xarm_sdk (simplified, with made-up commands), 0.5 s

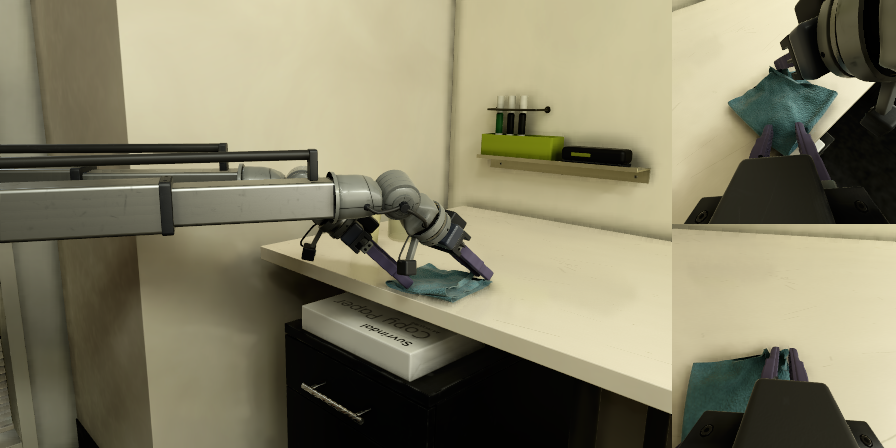R 960 -573 769, 76 -14 -63, -17 -98 0, 13. L 861 -482 757, 58 -45 -68, -61 -79 0, 32. Camera 149 -1140 1068, 63 74 -22, 76 -65 0
right.set_servo_cartesian([959.6, -572.7, 769.2, 179.6, -50.6, -9.7])
right.set_gripper_position(141)
left.set_servo_cartesian([860.7, -481.9, 757.4, 179.9, -46.8, -37.7])
left.set_gripper_position(339)

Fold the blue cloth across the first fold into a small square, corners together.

right.set_servo_cartesian([956.5, -574.0, 766.6, 179.8, -49.9, -9.8])
left.set_servo_cartesian([860.8, -481.9, 756.6, 179.8, -46.6, -37.6])
